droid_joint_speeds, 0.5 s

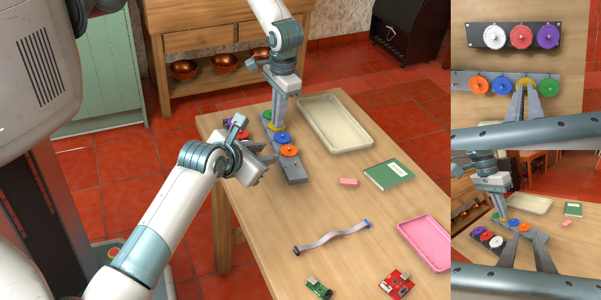R joints 47 2 -79 105 -142 49 28, 432 328 110, 11 85 -52, 94 -26 -23, 32. L joints 21 92 -49 120 -104 64 -95, 367 535 38, 1 0 -100, -80 60 -1, 9. Torso joints 718. Camera 712 -318 739, -39 64 -66, 86 51 -1

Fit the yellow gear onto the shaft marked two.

[0.00, 0.01, 0.00, 0.02, -0.01, 0.00, 0.00, 0.75, 0.01, 0.02, 0.01, 0.03, 0.01, 0.01, 0.02, 0.75, 0.001]
